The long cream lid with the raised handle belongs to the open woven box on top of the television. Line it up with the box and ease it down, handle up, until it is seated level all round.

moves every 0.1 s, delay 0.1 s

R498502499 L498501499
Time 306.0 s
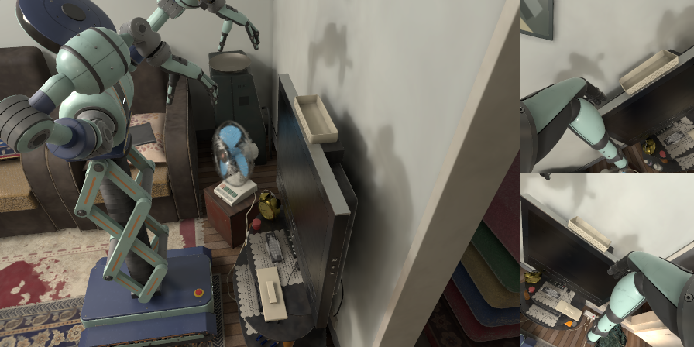C541 R454634481500600500599500515096t515488623i521606624m504606625r487607622e376613412 L483631559500600500401500486096t515512623i521394624m504394625r487393622e418613618

R500509493t500503501i500497501m500496500r500496500
R503522486t500507501i500493501m500493500r500493500
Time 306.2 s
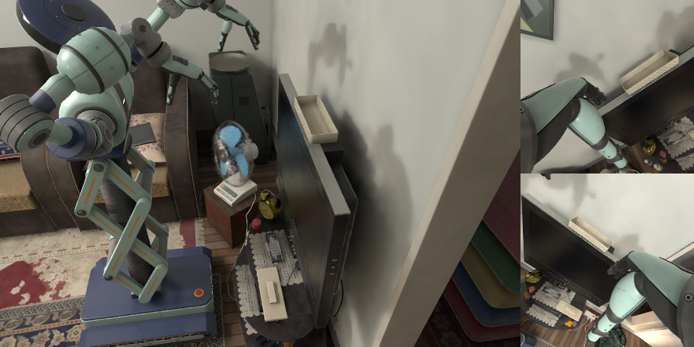C541 R454634481500600500599501515096t515488623i521606624m504606625r487607622e376613412 L483631559500600500401500486096t515512623i521394624m504394625r487393622e418614619

R506536478t500510501i500490501m500490500r500490500
R507546472501500499500t500511500i500490500m500489500r500490500
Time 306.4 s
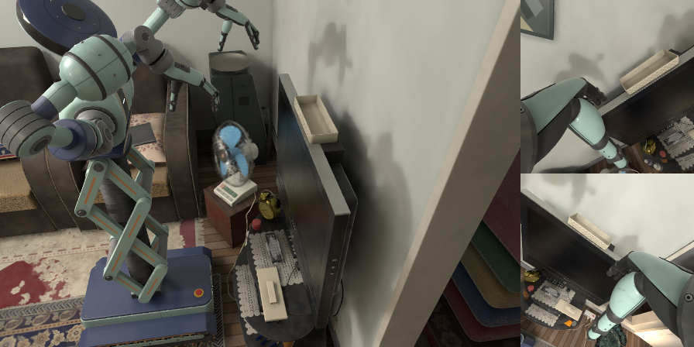C541 R456640478500600500599500515093t515493624i521600626m504601625r488601622e376615410 L483631559500600500401500486096t515512623i521394624m504394625r487393622e418614619

R508551470t500510500i500490500m500489500r500489500
R508552469t500511500i500490500m500489500r500489500
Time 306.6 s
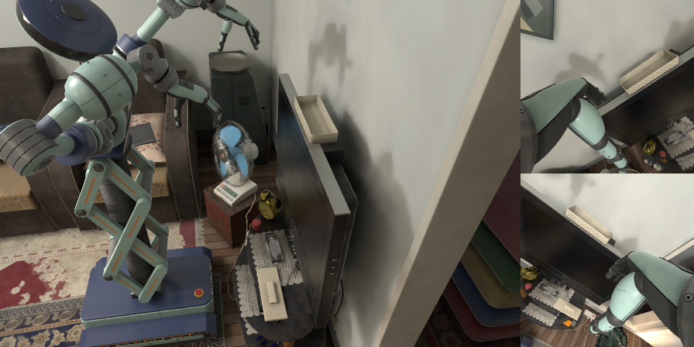C541 R458650473500600500599500516079t515500624i521593625m504594625r488595622e378623405 L483631559500600500401500486096t515512623i521394624m504394625r487393622e418614619

R507553468t500511500i500489500m500489500r500489500
R507554468500501500500t500511500i500489500m500489500r500489500e509528489
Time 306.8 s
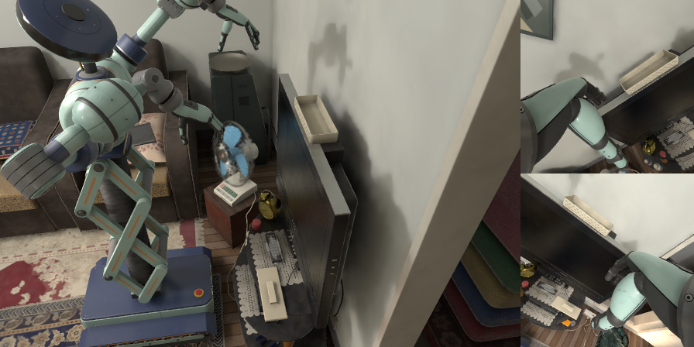C541 R460661467500600501599500516066t515506624i521587626m504587625r488588622e380633399 L483631559500600500401500486096t515512623i521394624m504394625r487393622e418614619

R506544472501501498500t500502500i500499500m500499500r500495500e496505498
R504534477t500512499i500495499m500497499r500495500e491488502
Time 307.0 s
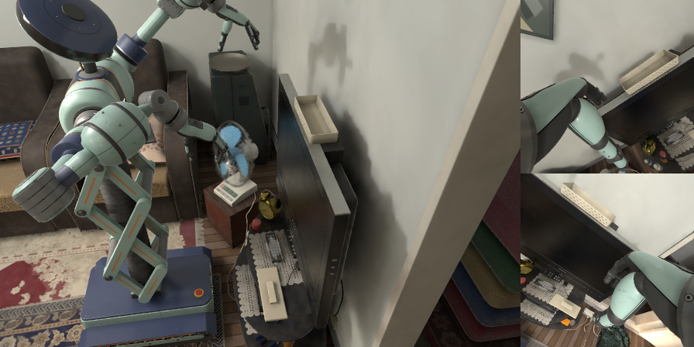C541 R462669464500600501599500516056t515511624i521582626m504582625r488582622e383646395 L483631559500600500401500486096t515512623i521394624m504394625r487393622e418614619

R499539478499501501500t500499500i500498500m500498500r500499500e502499500
R501537483499499499500t500502500i500495500m500495500r500497500e513514498
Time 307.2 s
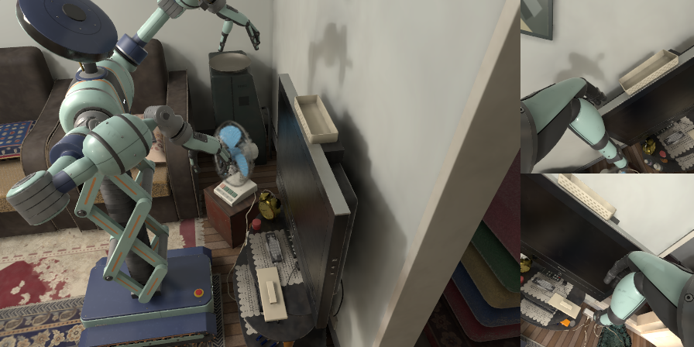C541 R465679460500600502599500516049t515516624i521580625m504581625r488579622e379647394 L484631559500600500401500486096t515512623i521394624m504394625r487393622e418614619

R506542482500499498500t500503500i500498500m500499500
R508557481500499500500t501519497i500491499m500497499
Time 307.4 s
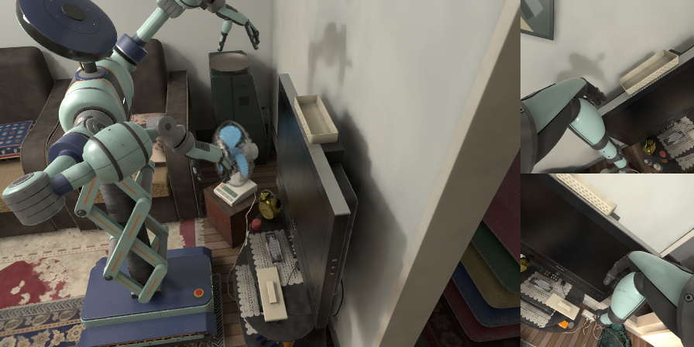C541 R466683459502600502599497516048t515515624i521578625m504579625r488579622e377648394 L483631559500600500401500486096t515512623i521394624m504394625r487393622e418613619

R511558484500499499500t500501500i500499500m500499500
R513558488501499499500
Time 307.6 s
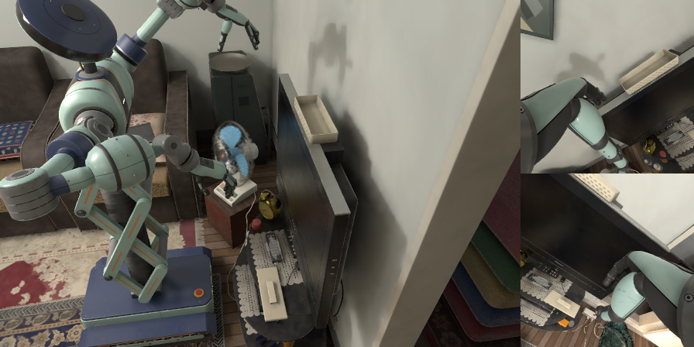C541 R469697454502600503599498516035t515525623i521573625m504577625r488577622e375645395 L483631559500600500401500486096t515512623i521394624m504394625r487393622e418614619

R514559491501499499500m500499501
R515559494501499498500i500502500
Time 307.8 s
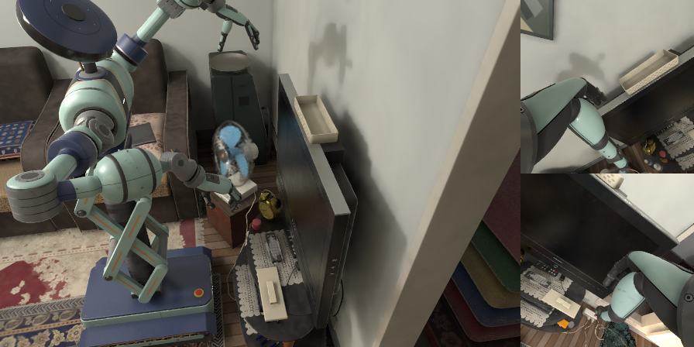C541 R471705453502600503599497516040t515521624i521574625m504577625r488577622e378647394 L483631559500600500401500486096t515512623i521394624m504394625r487393622e418614619

R516558497t500499500
R516558499501500499500
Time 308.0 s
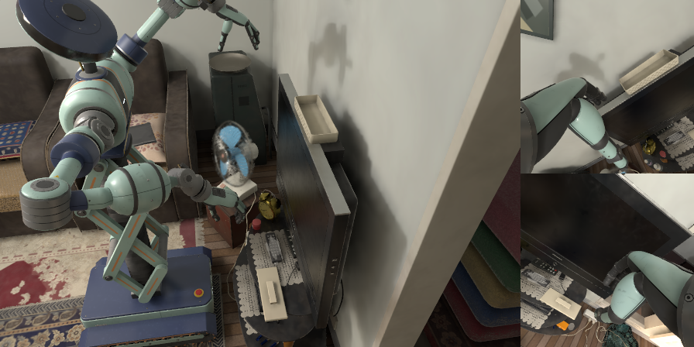C541 R476720452503600504598496517044t515517624i521576625m504576625r488577622e382651394 L483631559500600500401500486096t515512623i521394624m504394625r487393622e418614619

R516557502501500499500
R517557505501500498500
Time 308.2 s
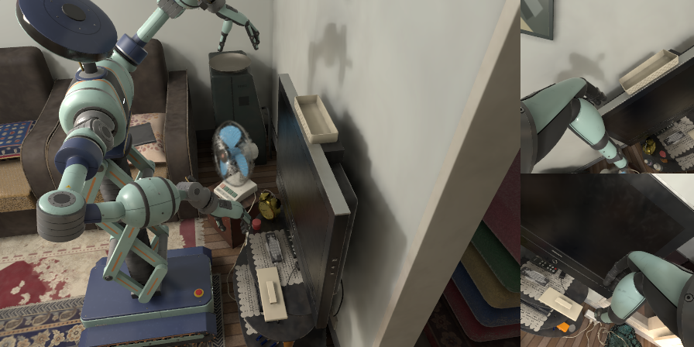C541 R480732452503600505598496517044t515517624i521576625m504576626r488577622e388660393 L483631559500600500401500486096t515512623i521394624m504394625r487393622e418614619

R518556507
R518555509501500498500
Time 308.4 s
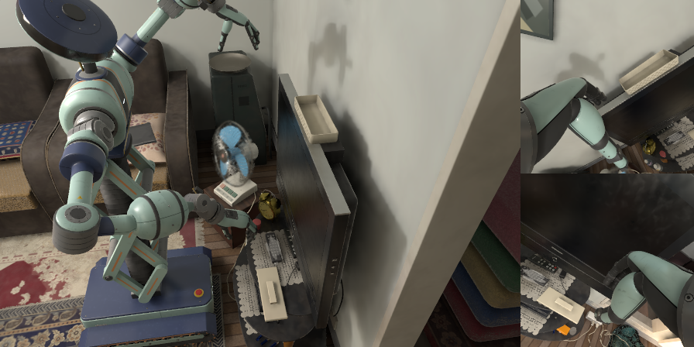C541 R484744454504600506598495517044t515517624i521576625m504576626r488577622e392671393 L483631559500600500401500486096t515512623i521394624m504394625r487393622e418614619

R518554512
R518554514
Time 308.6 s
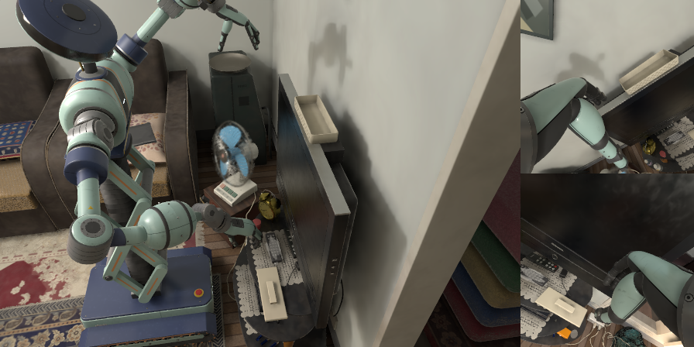C541 R488755456505600507598494517044t515517624i521576625m504576626r488577622e396683396 L483631559500600500401500486096t515512623i521394624m504394625r487393622e417614619

R518553516501500499500
R519551517501499498500
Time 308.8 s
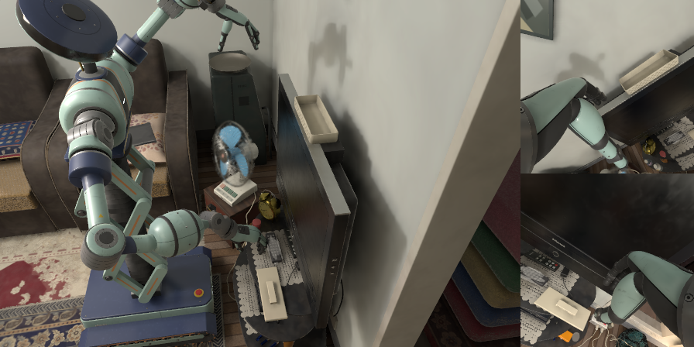C541 R492766459505600507598494517044t515517624i521576625m504576626r488577622e400694399 L483631559500600500401500486096t515512623i521394624m504394625r487393622e417614619

R519552518
R519551519
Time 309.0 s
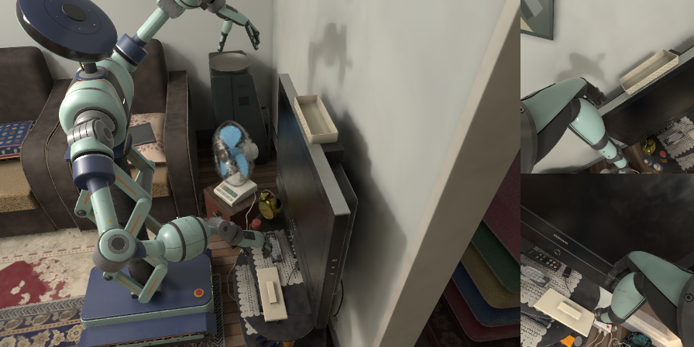C541 R497777463506600508598493518044t515517624i521576625m504576626r488577622e403704405 L483631559500600500401500486096t515512623i521394624m504394625r487393622e417614619

R518552519501500499500
R518551518
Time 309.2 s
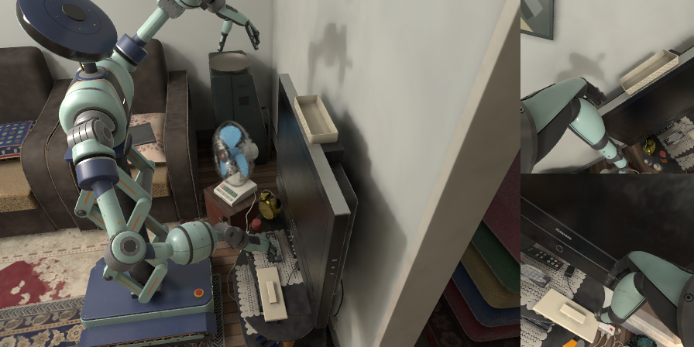C541 R501787467506599508598492518044t515517624i521576625m504576626r488577622e406713411 L483631559500600500401500486096t515512623i521394624m504394625r487393622e417614619

R516552515
R513551512
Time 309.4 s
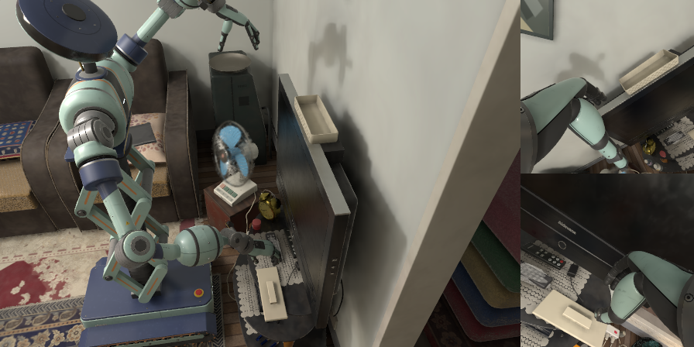C541 R505798471506599509598492518044t515517624i521576625m504576626r488577622e409721419 L483631559500600500401500486096t515512623i521394624m504394625r487393622e417614619

R508544507500500499500
R505532502
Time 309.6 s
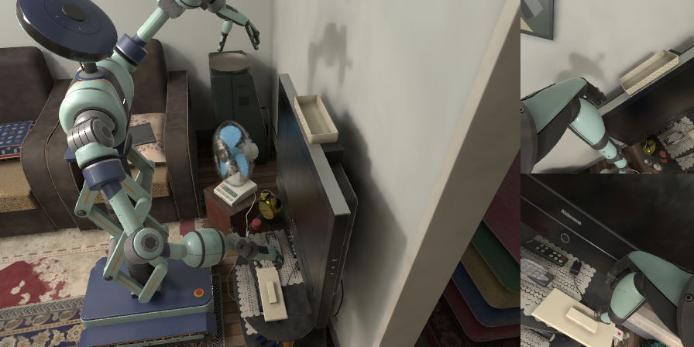C541 R508809474506599509598492518044t515517624i521576625m504576626r488577622e413726426 L483631559500600500401500486096t515512623i521394624m504394625r487393622e417614619

R502516499
R499506499
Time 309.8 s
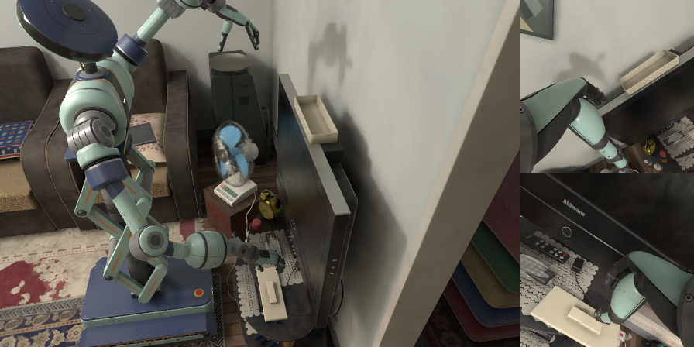C541 R509814474507599509598492518044t515517624i521576625m504576626r488577622e415729431 L483631559500600500401500486096t515512623i521394624m504394625r487393622e417614619

hold
hold
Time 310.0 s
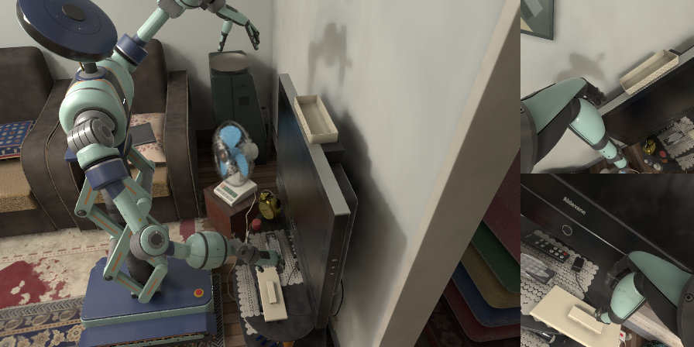C541 R509815474507599509598491518044t515517624i521576625m504576626r488577622e415730432 L483631559500600500401500486096t515512623i521394624m504394625r487393622e417614619

hold
hold
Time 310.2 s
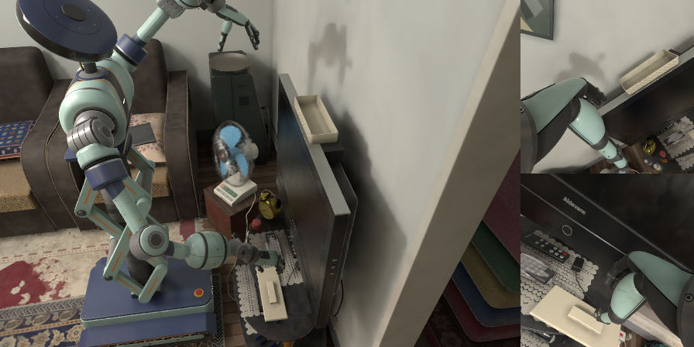C541 R509815474507599509598491518044t515517624i521576625m504576626r488577622e415730432 L483631559500600500401500486096t515512623i521394624m504394625r487393622e417614619

R498501498
hold
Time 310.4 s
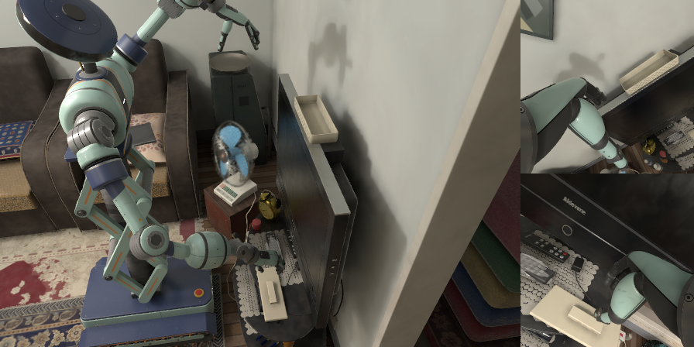C541 R509815474507599509598491518044t515517624i521576625m504576626r488577622e415730432 L483631559500600500401500486096t515512623i521394624m504394625r487393622e417614619

hold
R499501499
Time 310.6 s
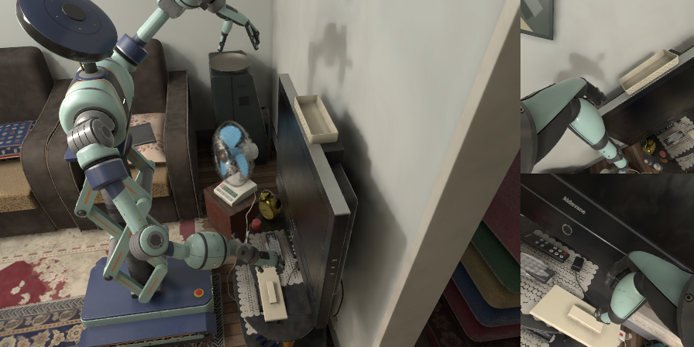C541 R509815473507599509598491518044t515517624i521576625m504576626r488577622e415730432 L483631559500600500401500486096t515512623i521394624m504394625r487393622e417614619

R499504499 L499503498
R499510499e509507507 L499509498e503514505
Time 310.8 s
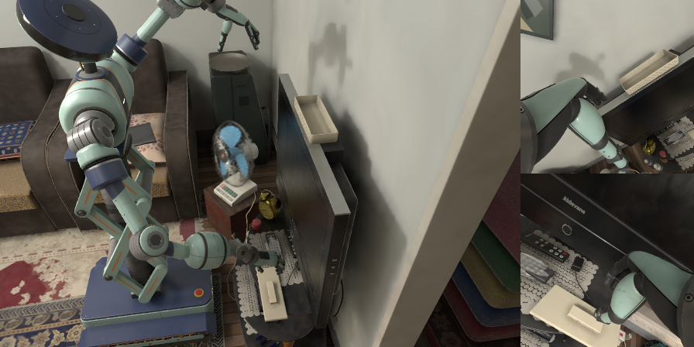C541 R509815473507599509598491518044t515517624i521576625m504576626r488577622e415730432 L483631559500600500401500486096t515512623i521394624m504394625r487393622e417614619

R499518499e509516506 L499518498e503523505
R499526499e508523507 L498526498e503531505
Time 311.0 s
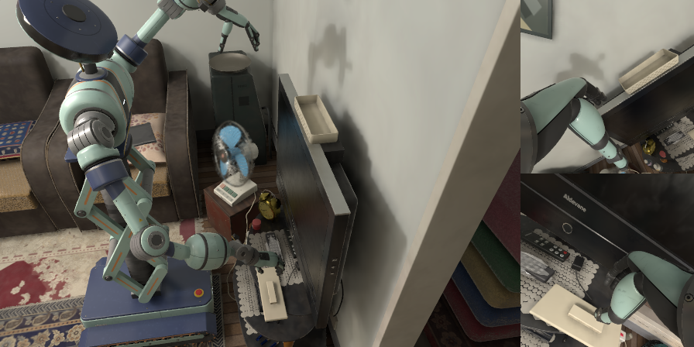C541 R509816473508599509598491518044t515517624i521576625m504576626r488577622e415730433 L483632559500600500401500486096t515512623i521394624m504394625r487393622e418614619

R499529500e509525510 L499529497e504532506
R499527500e508523510 L499526498e504530506
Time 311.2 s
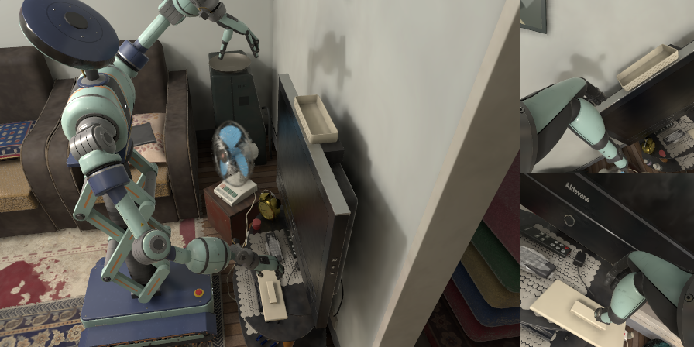C541 R509823473507599509598491518044t515517624i521576625m504576626r488577622e415735433 L483639559500600500401500486096t515512623i521394624m504394625r487393622e418620619

R499521500e507521507 L498521498e503527505
R499519499e507520506 L498519498e502526504
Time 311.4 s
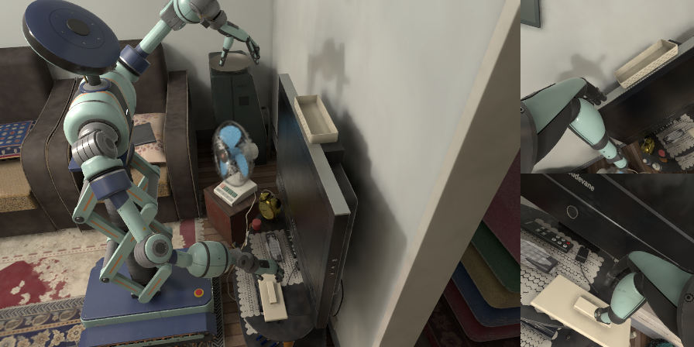C541 R509829473507599509598491518044t515517624i521576625m504576626r488577622e416741433 L484645559500600500401500486096t515512623i521394624m504394625r487393622e418625620

R499521499e507521506 L498520497e503527504
R499521499e507521506 L498520498e503527504
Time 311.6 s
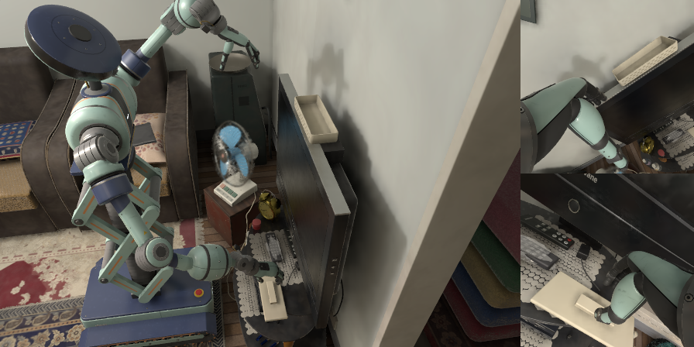C541 R508833473507599509598491518044t515517624i521576625m504576626r488577622e416745433 L483649559500600500401500486096t515512623i521394624m504394625r487393622e418629620

R499515500e506519503 L499516498e502525502
R499507499e505511503 Le502516502
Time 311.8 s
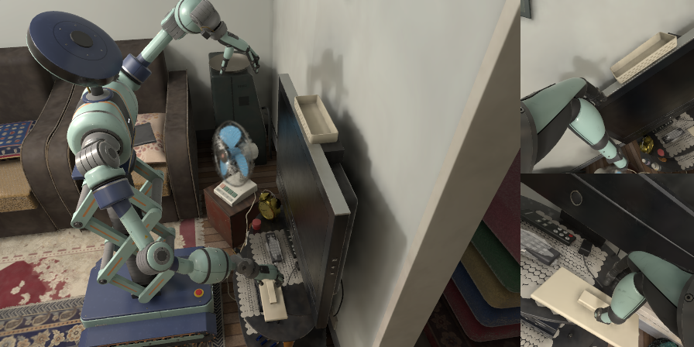C541 R509837473507599509598491518044t515517624i521576625m504576626r488577622e416749433 L483653559500600500401500486096t515512623i521394624m504394625r487393622e418634619

Re506503505
hold
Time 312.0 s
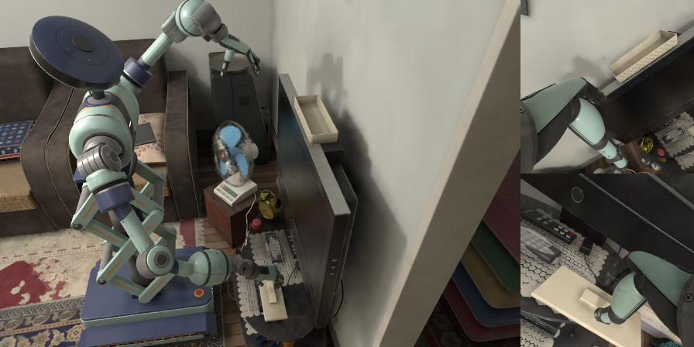C541 R509838473507599509598491518044t515517624i521576625m504576626r488577622e415752432 L484654559500600500401500486096t515512623i521394624m504394625r487393622e418637619

hold
hold
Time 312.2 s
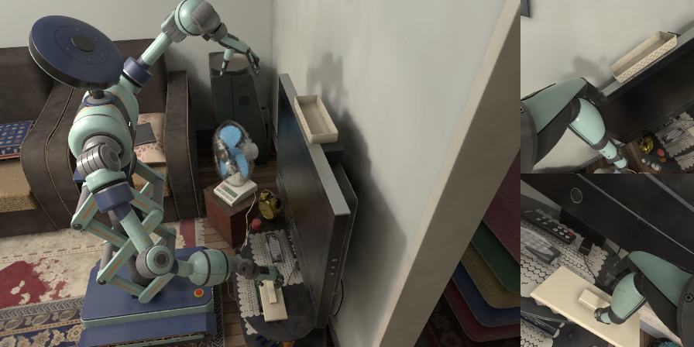C541 R509837473507599509598491518044t515517624i521576625m504576626r488577622e415752432 L483653559500600500401500486096t515512623i521394624m504394625r487393622e418636619

R501509499
R503517498
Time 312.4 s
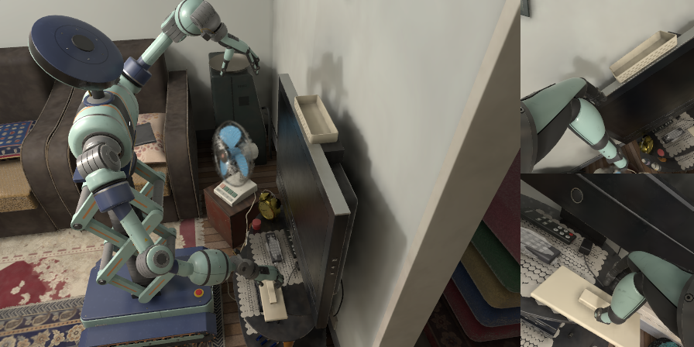C541 R509838473507599509598491518044t515517624i521576625m504576626r488577622e415752432 L483654559500600500401500486096t515512623i521394624m504394625r487393622e418636619

R504522498
R504523499
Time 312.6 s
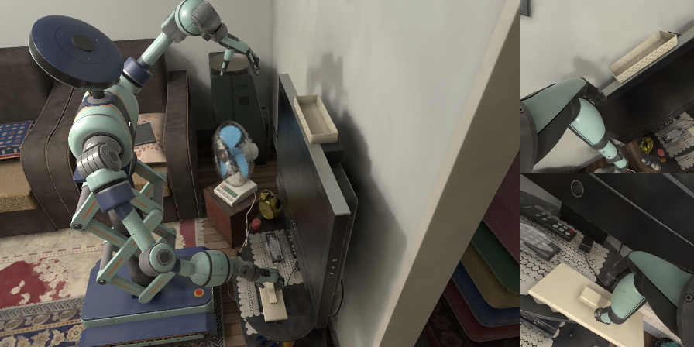C541 R509841473507599509598491518044t515517624i521576625m504576626r488577622e417753434 L483654559500600500401500486096t515512623i521394624m504394625r487393622e418636619

R503519500
R501514500499500500500
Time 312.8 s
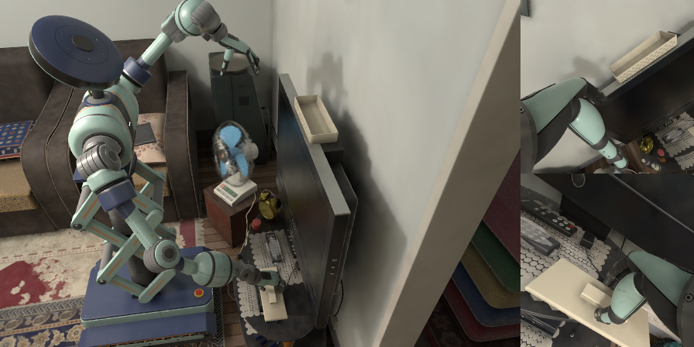C541 R511846473507599509598491518044t515517624i521576625m504576626r488577622e419754438 L483654559500600500401500486096t515512623i521394624m504394625r487393622e418636619

R500507499
L498501498
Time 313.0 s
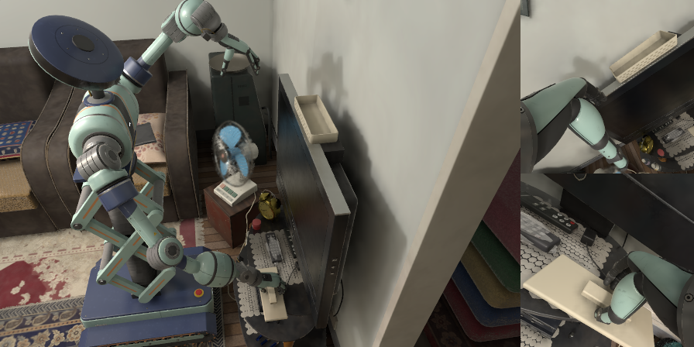C541 R511848473507599508598491518044t515517624i521576625m504576626r488577622e421754441 L483654559500600500401500486096t515512623i521394624m504394625r487393622e418636619

hold
hold
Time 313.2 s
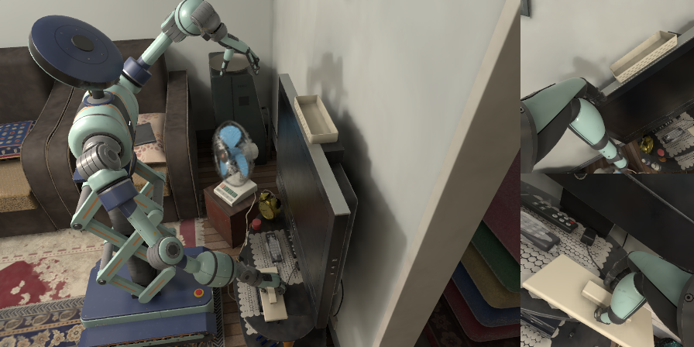C541 R511848473507599508598491518044t515517624i521576625m504576626r488577622e421754442 L483654559500600500401500486096t515512623i521394624m504394625r487393622e418636619

Rt500501500i500499500m500498500r500498500
Rt500505500i500495500m500495500r500495500
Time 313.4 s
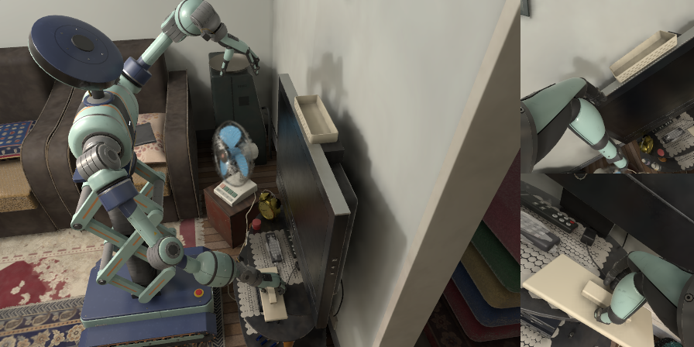C541 R511848473507599508598491518044t515517624i521576625m504576626r488577622e421754442 L483654559500600500401500486096t515512623i521394624m504394625r487393622e418636619

Rm500495500r500495500
Ri500496500m500495500r500495500
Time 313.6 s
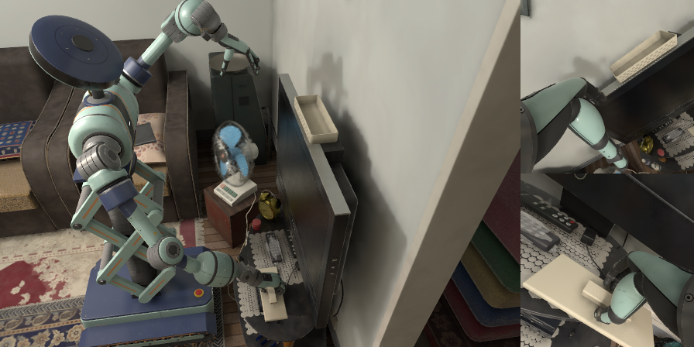C541 R511848473507599508598492518040t515519624i521574625m504573626r488574622e421754442 L483654559500600500401500486096t515512623i521394624m504394625r487393622e418636619

Rt500504500i500496500m500495500r500495500
Rt500504500i500496500m500495500r500495500
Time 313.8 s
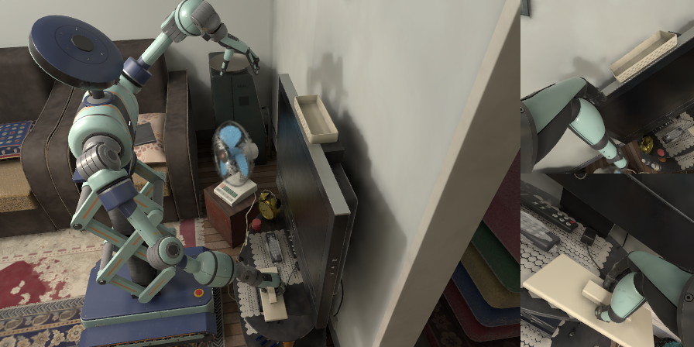C541 R511848473507599508598492518035t516521624i521571625m504570626r488571622e421754442 L483654559500600500401500486096t515512623i521394624m504394625r487393622e418636619

Ri500496500m500495500r500495500
Rt499504500i500496500m500494500r500495500
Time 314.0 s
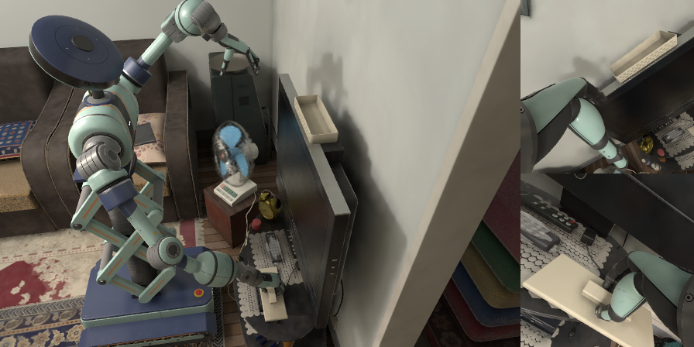C541 R511848473507599508598492518030t516522624i521569625m504567626r488568622e421754442 L483654559500600500401500486096t515512623i521394624m504394625r487393622e418636619

Rt499504500i500496500m500494500r500495500
Rt499505500i500496500m500500499r500495500
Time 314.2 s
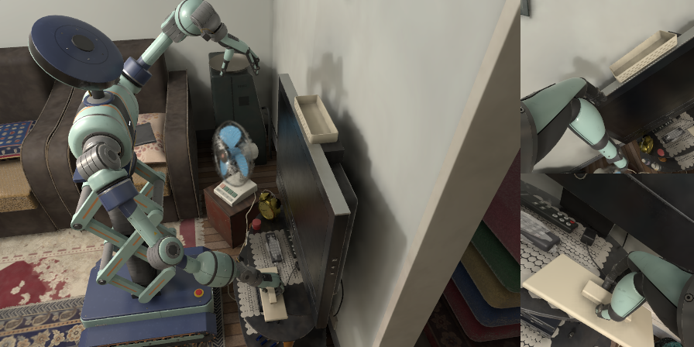C541 R511848473507599508598491518027t515524624i521566625m504565626r488565622e421754442 L483654559500600500401500486096t515512623i521394624m504394625r487393622e418636619

Rt499500500i500495500r500494500
Rt500504499i500499500m500497499r500499499
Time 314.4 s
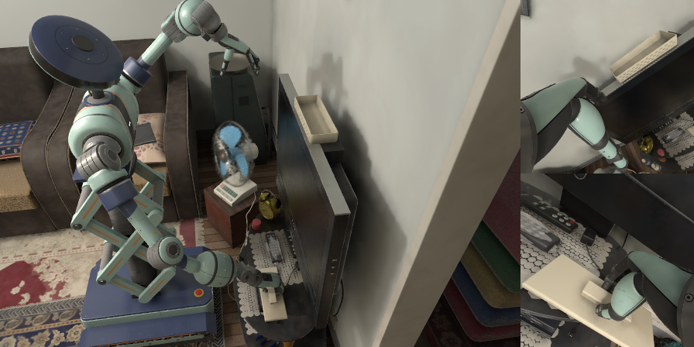C541 R512848473507599508598491518026t515524625i521565626m504564626r488563622e421754442 L483654559500600500401500486096t515512623i521394624m504394625r487393622e418636619

Rt501510498i500496499m500494499r500497499
Rt501516497i500494498m500493499r500497499
